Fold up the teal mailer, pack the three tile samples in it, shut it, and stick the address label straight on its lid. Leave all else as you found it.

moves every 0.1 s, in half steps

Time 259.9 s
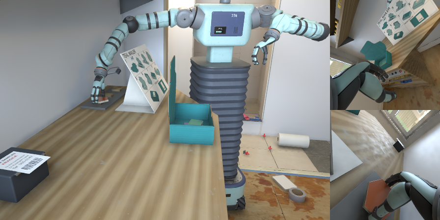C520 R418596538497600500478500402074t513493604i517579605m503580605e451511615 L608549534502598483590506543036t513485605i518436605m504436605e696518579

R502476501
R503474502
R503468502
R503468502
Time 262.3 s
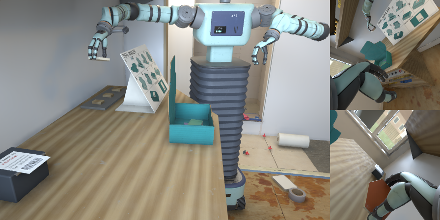C520 R436538493491597478474477406074t512493604i517579605m503580605e454494599 L608549534502598483590506543036t513485605i518436605m504436605e696518579

R584474453486498502500
R586476457489498501500
R589476460489498501500
R589474463489498501500
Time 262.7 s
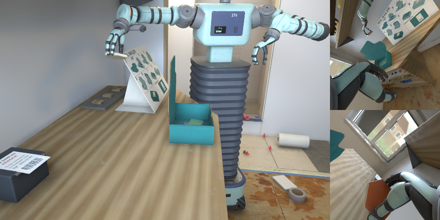C520 R455534483490595470476468408074t512493604i517579605m503580605e456498593 L608549534502598483590506543036t513485605i518436605m504436605e696518579

R590472465492498501500
R590472468493498500500
R590470468493496500500
R590466468494496501500
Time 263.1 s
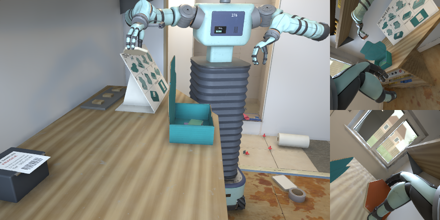C520 R474528475491593465478463410074t512493604i517579605m503580605e460503584 L608549534502598483590506543036t513485605i518436605m504436605e696518579

R590466471496498499500
R591466474
R592468475498498499500
R594472476
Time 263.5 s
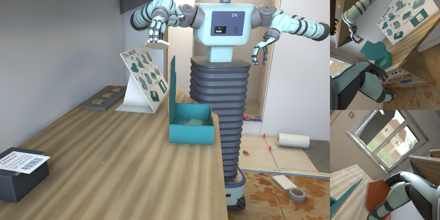C520 R492522470492593463478462410074t512493604i517579605m503580605e467506572 L608549534502598483590506543036t513485605i518436605m504436605e696518579

R595478478501498498500
R597486479504498495500
R595502482508500496500
R589522485512502497500
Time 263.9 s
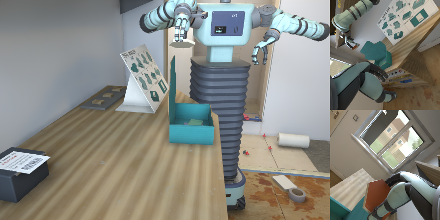C520 R515521464494595468478467408074t512493604i517579605m503580605e480508560 L608549534502598483590506543036t513485605i518436605m504436605e696518579

R575548492515504497500e555512461
R556570500517504498500
R536582505517504498500
R521590509520506497500t502536502
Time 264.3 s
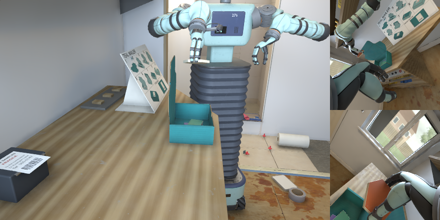C520 R526536464495598479474479406074t512493604i517579605m503580605e490512554 L609549534502599483590506543036t513485605i518436605m504436605e696518579

R511592511520506497500
R506592512517504498500
R501590511514504498500
R499584512511504499500
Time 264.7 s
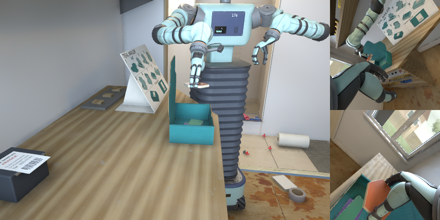C520 R527560466496600494470493405074t512493604i517579605m503580605e494520554 L609549534502598483590506543036t513485605i518436605m504436605e696518579

R498574509510502497500
R498568509508502499500
R497560508506502499500
R498552506
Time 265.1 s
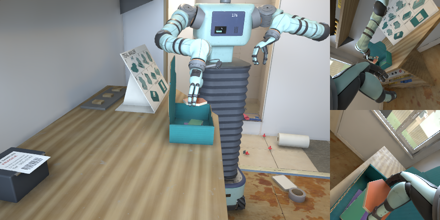C520 R527574467497600500469499405074t512493604i517579605m503580605e497527555 L609549534502598483590506543036t513485605i518436605m504436605e696518579

R499526504502500501500
hold
hold
hold
R499522502e508502499
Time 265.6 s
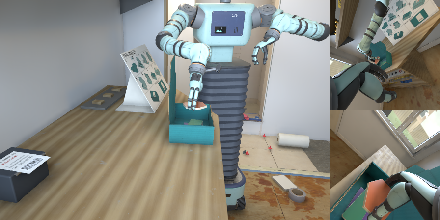C520 R527578468496600501469500405074t512493604i517579605m503580605e498528555 L609549534502598483590506543036t513485605i518436605m504436605e696518579

R496548502
R496554502
R499552502
R500542503
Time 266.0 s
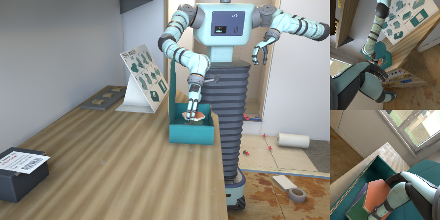C520 R526590467496600501468500405074t512493604i517579605m503580605e502531555 L609549534502599483590506543036t513485605i518436605m504436605e696518579

R502532504
R500522503
R500514503
R499506504
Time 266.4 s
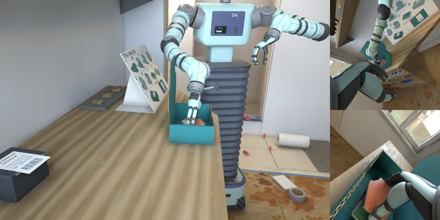C520 R526596467496600501469500405074t512493604i517579605m503580605e505534556 L609549534502598483590506543036t513485605i518436605m504436605e696518579

hold
hold
Rt500528503i500483500m500491500
Rt500509502i500494500m500497500
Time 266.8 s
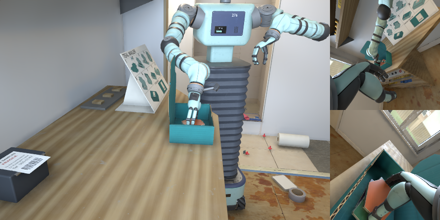C520 R526596467496600501469499405074t512492604i518579605m503580605e505534556 L609549534502598483590506543036t513485605i518436605m504436605e696518579

Rt500499500i500501500m500501500
Rt500499500i500501500m500501500
Rt500499500i500502501m500502500
Rt500499499i500502500m500502500
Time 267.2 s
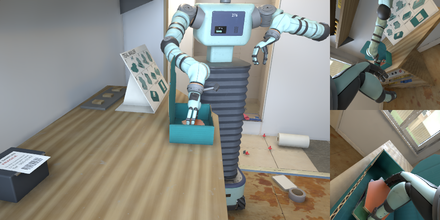C520 R526596467496600501469499405080t512490603i518582605m503582605e505534556 L609549534502598483590506543036t513485605i518436605m504436605e696518579

Rt500494497i500506499m500507500
Ri500508498m500509499
Rt500498499
Rt500501501
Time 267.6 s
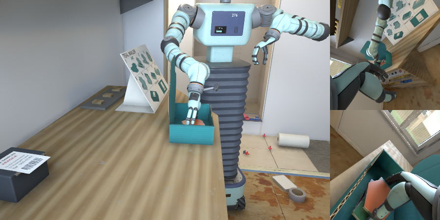C520 R526596467496600501469499405080t512485601i518590604m503591604e505534556 L609549534502598483590506543036t513485605i518436605m504436605e696518579

Rt500503502
hold
hold
R500494503
R500488503
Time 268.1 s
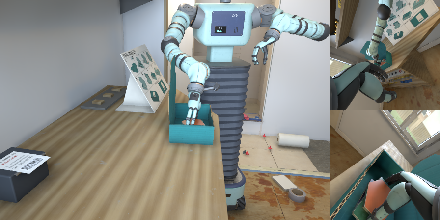C520 R526596467496600501469499405080t512488603i518590604m503591604e504534556 L609549534502599483590506543036t513485605i518436605m504436605e696518579

R499476502
R499464502
R500446503
R502430504500498500500
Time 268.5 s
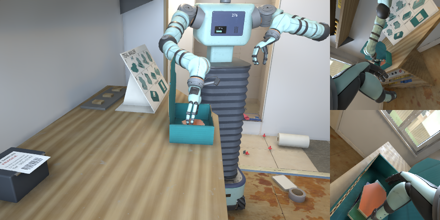C520 R526591467496600501468499405080t512488603i518590604m503591604e501532556 L609549534502599483590506543036t513485605i518436605m504436605e696518579

R504424505500492500500e474468495
R505422506500486500500
R508426509501476498500
R511430511501468498500 L502496501
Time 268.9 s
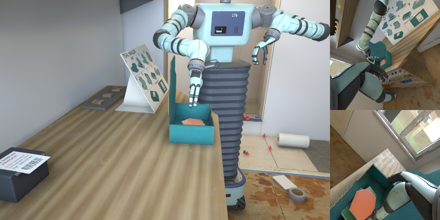C520 R527573468496600500479499402080t512488603i518590604m503591604e494525556 L609549534502599483590506543036t513485605i518436605m504436605e696518579

R515434514500466500500 L515488491500502500500
R516436512500464500500 L529480482498506499500
R516436512500462500500 L535476477498508499500
R516438512500462500500 L535478477498506499500
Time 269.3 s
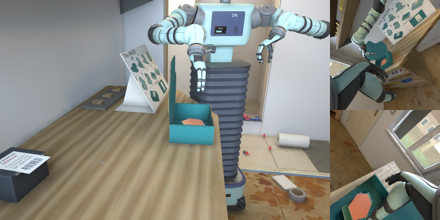C520 R530559471496600499507499400080t512488603i518590604m503591604e489520557 L614546531501598482592506539036t513485605i518436605m504436605e699515580

R515440514500462500500 L535476477498506499500
R517446518500464500500 L534476476500506497500
R515456519500464500500 L534478476500506497500
R516466522499464502500 L534478476498508499500
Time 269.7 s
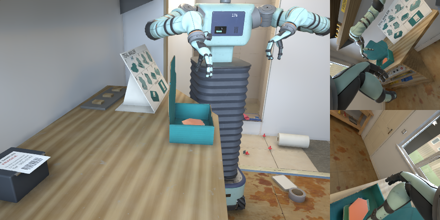C520 R534548474496600497535499406080t512488603i518590604m503591604e486515557 L621542525502598482594505535036t513485605i518436605m504436605e701511582

R516472525496464502500 L535476477498508499500
R516474528496462502500 L535476477498506499500
R515474527496464502500 L534478476500506497500
R516474525496464502500 L534478476500506497500
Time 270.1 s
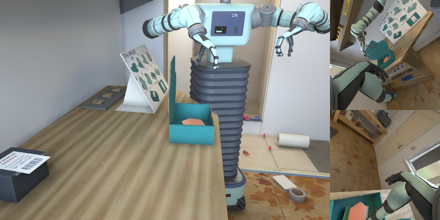C520 R537543479495600493557497418080t512488603i518590604m503591604e483514559 L628538520502598481595504530036t513485605i518436605m504436605e702509583

R518476526496464502500 L534476476498506499500
R515476527496464502500 L535476477498506499500
R515474527496464502500 L535476477498506499500
R516474528498462503500 L535478477500506497500
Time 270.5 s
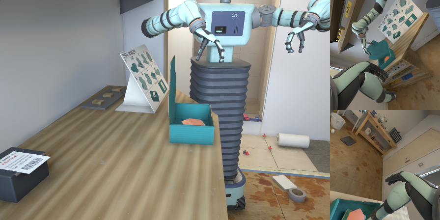C520 R540538484496599488577495437080t512488603i518590604m503591604e481513560 L636533514502598480597503525036t513485605i518436605m504436605e702506582

R515474527498464503500 L533478477500506497500
R516476525496464502500 L533476477498506499500
R516476525496464502500 L534476476498506499500
R516474528496464502500 L531478479498506499500
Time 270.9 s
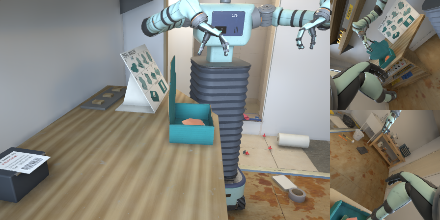C520 R544533489498599484592496461080t512488603i518590604m503591604e482512559 L644529509501598480598503520036t513485605i518436605m504436605e701504580

R516474528496464502500 L519486489
R515476527496464502500
R515474527496464502500 L500496503
R515476524498466503500
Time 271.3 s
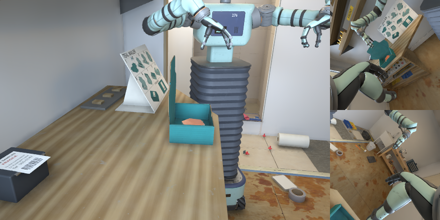C520 R548528495502598480600497492080t512488603i518590604m503591604e483510558 L647526506501598479598503518036t513485605i518436605m504436605e700503580

R509484515499478502500
hold
R500498503
hold
hold
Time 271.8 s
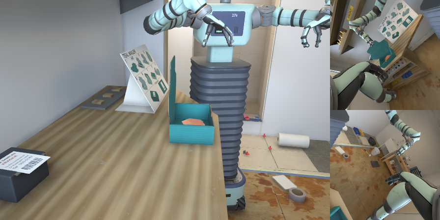C520 R549526497503598479600497501080t512488603i518590604m503591604e484509557 L647526506501598479598502518036t513485605i518436605m504436605e700503580

hold
hold
hold
Rt500501500i500499500m500499500
Rm500499501
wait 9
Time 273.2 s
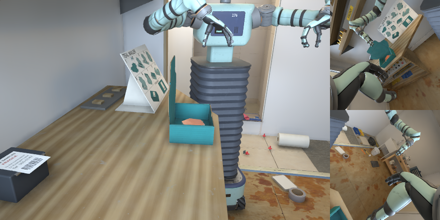C520 R549526497503598479600497501080t512489603i518589604m503590605e484509557 L647526506501598479598502518036t513485605i518436605m504436605e700503580

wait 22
B500501499
B502504495
B504508489
B506513483
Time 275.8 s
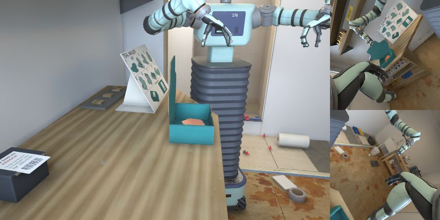C520 R548526497503598479600497500080t512489603i518589604m503590605e485509558 L646526505501598479599502517036t513485605i518436605m504436605e701503577

B508518477
B511523472
B513527466
B515531460
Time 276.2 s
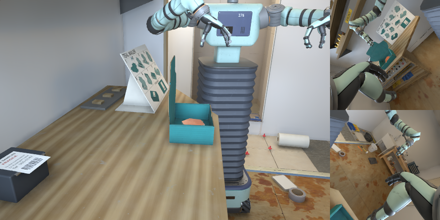C520 R547526497501598479600497493080t512489603i518589604m503590605e489509563 L646526497500598479600502510036t513485605i518436605m504436605e706503564

B517535455
B519539450
B522543445
B524546441
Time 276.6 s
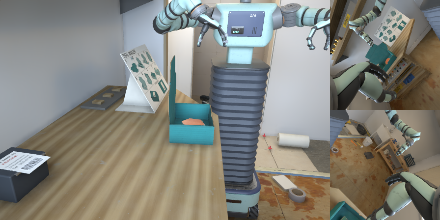C520 R544526497498598479597497476080t512489603i518589604m503590605e497509571 L641526481496598480600502493036t513485605i518436605m504436605e711503539

B525549436
B526552433
B528555430
B530557426
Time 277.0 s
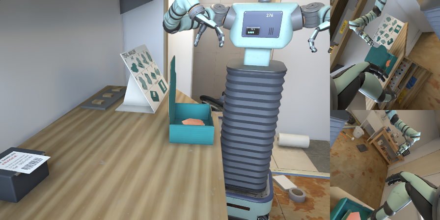C520 R540526498493598480590497457080t512489603i518589604m503590605e509509580 L632526462492598481596502473036t513485605i518436605m504436605e712503504

B531558423
B532561421
B533562420
B534563418
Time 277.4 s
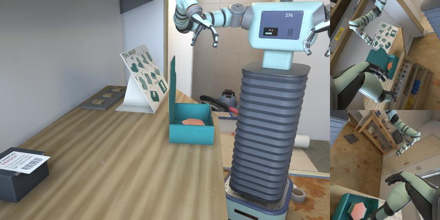C520 R536526499489598482577497436080t512489603i518589604m503590605e526510587 L617526443488598483587502450036t513485605i518436605m504436605e704503465

B534563417
B534563417
B535564416
B535565416
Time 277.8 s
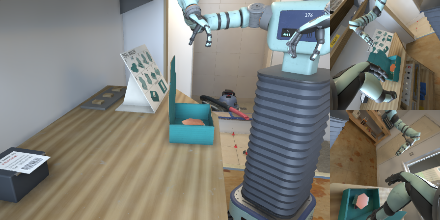C520 R532526503485598486558497419080t512489603i518589604m503590605e544509590 L595526427484598487571502430036t513485605i518436605m504436605e686503426

B534564417
B533562419
B532561421
B531559423
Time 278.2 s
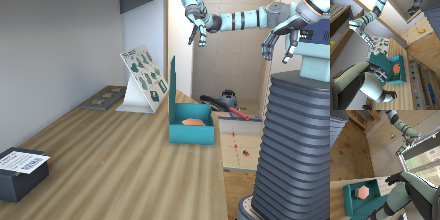C520 R530526505482598490539498408080t512489603i518589604m503590605e563509588 L575527418481598491554503416036t513485605i518436605m504436605e659503394

B531558425
B529555428
B528553431
B526551434
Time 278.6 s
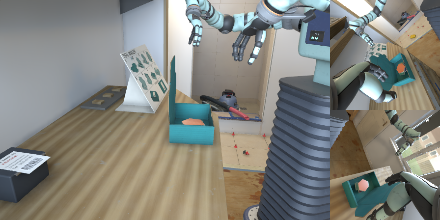C520 R527526510480598495514497401080t512489603i518589604m503590605e579509583 L549527414480598496531503405036t513485605i518436605m504436605e628503372

B524547438
B523544443
B521541448
B518537453
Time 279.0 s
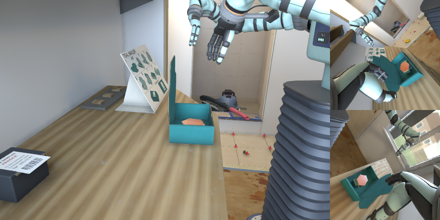C520 R526526513479598498496497400080t512489603i518589604m503590605e590509576 L530526415479598500513503401036t513485605i518436605m504436605e601503359

B516532458
B514529463
B511525469
B509520475
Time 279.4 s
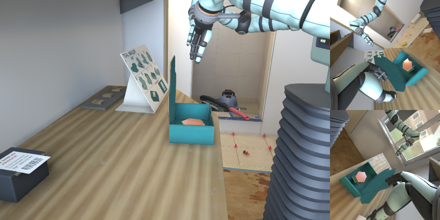C520 R526526516479598501484497401080t512489603i518589604m503590605e597509570 L519527418480598502501502400036t513485605i518436605m504436605e583503354

B508515480
B505511486
B503506492
hold
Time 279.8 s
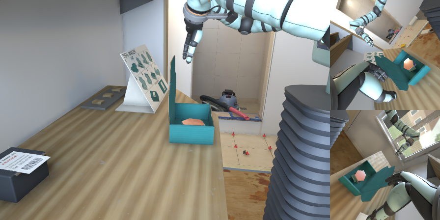C520 R526526517479598502480498402080t512489603i518589604m503590605e599509568 L514527419480598503497503400036t513485605i518436605m504436605e575503352

hold
hold
hold
hold
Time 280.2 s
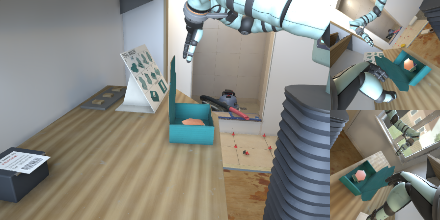C520 R526526518479598502480497402080t512489603i518589604m503590605e599509568 L514526420479598503497502400036t513485605i518436605m504436605e575503352

hold
hold
R503506500e497508500 L503506500e496514505
R502524501e496522502 L503524500e495534504
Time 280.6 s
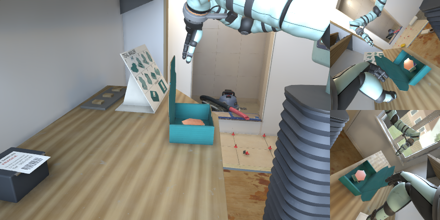C520 R526526517479598502480497402080t512489603i518589604m503590605e599510568 L514527420480598503497502400036t513485605i518436605m504436605e575504352

R502540501e495536504 L502540501e492550504
R500548500e496542505 L500548500e492556501
R500544500e495540506 L500544500e493550500
R503536500e495538506 L503536500e491544498
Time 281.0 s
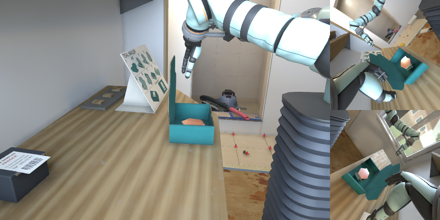C520 R526538517479598502480497402080t512489603i518589604m503590605e599519570 L514538420480598503497502400036t513485605i518436605m504436605e574516352

R506532499e495536506 L506532499e491544498
R506526499e492532507 L506526499e491540498
R506512499e494522505 L504512501e490528500
L504498501
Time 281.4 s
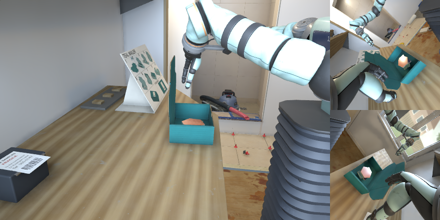C520 R526544517479598502480497402080t512489603i518589604m503590605e598525572 L514544420480598503497502400036t513485605i518436605m504436605e573524351

R503494500
hold
hold
L501500498
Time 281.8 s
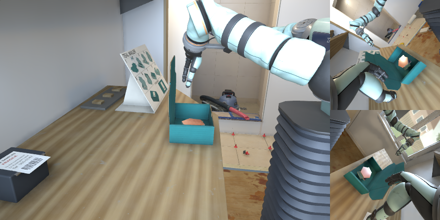C520 R526543517479598502480497402080t512489603i518589604m503590605e598525572 L515544420479598503497502400036t513485605i518436605m504436605e573524351

hold
hold
hold
hold
hold
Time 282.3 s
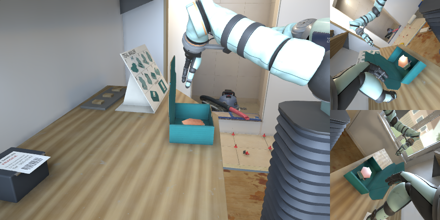C520 R526544517479598502480497402080t512489603i518589604m503590605e598525572 L514544420480598503497502400036t513485605i518436605m504436605e573524351

hold
hold
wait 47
R496498495503488502500t500504501i500497501m500498500 L498498506498512503500t500501500m500499500
R490500490508474503500t500513502i500488502m500493500 L493500512494526505500t500502500i499498500m500498500
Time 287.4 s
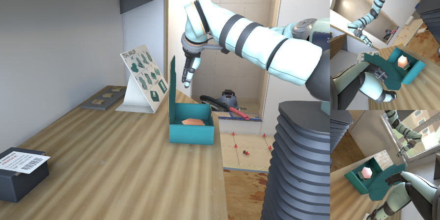C520 R526544517478598502484498401080t512490603i518589604m503590605e597525571 L514544420479598503493502400036t513485605i518436605m504436605e572524352

R486500489510472503500t500517501i500483501m500488500 L489502514491530505500
R484500488510472503500t500515501i500486501m500488500 L489500514491528505500i500499500
R487500487509470505500t500512500i500489500m500488500 L491498515492528507500
R490500487509470505500t500506500i500495500m500488500 L493500515492530507500
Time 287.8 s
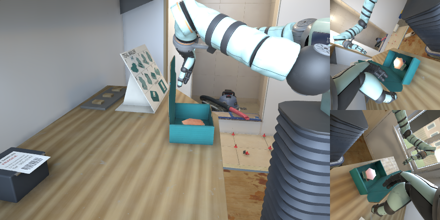C520 R522545514475597503509506401050t513509605i518570605m503574605e590524565 L510545424475597502468494405040t513487605i518434605m504435605e567523359

R490500487509472505500t500505500i500496500m500490500 L492498514492530507500
R487500487509472505500t500503500i500497500m500495500 L492498514492528507500
R487500487510472503500i500498500m501500500 L492500514491528505500
R487500487510472503500t501510499i500493499m500498500 L489500514491528505500
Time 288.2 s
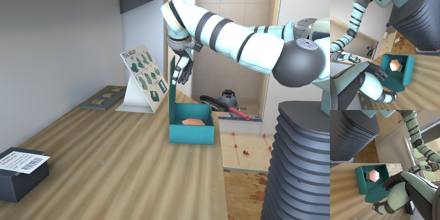C520 R519545512472596504528512405042t513512605i518567605m503567605e585523558 L508545427472596502450487414040t513487605i518434605m504435605e563522367

R487500487509472505500t500501500i500498500m500499500 L489500514492528507500
R490500487509470505500t500507499i500495499m500495499 L492500514492530507500
R490500487509472505500t500496500i500503500m500499500 L493500515492528507500
R488502486509474505500 L493502515492526507500
